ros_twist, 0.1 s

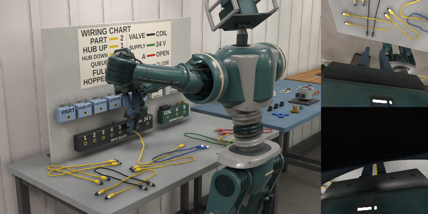R 584 53 76, 26 0 -97, 2 -100 0, 13. L 294 316 278, -26 0 -96, 0 -100 0, 29. Base. Camera -877 1416 723, 66 -70 -26, -73 -68 -1

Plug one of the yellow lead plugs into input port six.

right_twist: {linear: {x: 0.001, y: -0.006, z: 0.005}, angular: {x: 0.00, y: 0.00, z: 0.00}}
right_gripper: {position: 0.000}
left_twist: {linear: {x: 0.000, y: 0.000, z: 0.000}, angular: {x: 0.00, y: 0.00, z: 0.00}}
left_gripper: {position: 0.029}
cmd_vel: {linear: {x: 0.000, y: 0.000}, angular: {z: 0.00}}
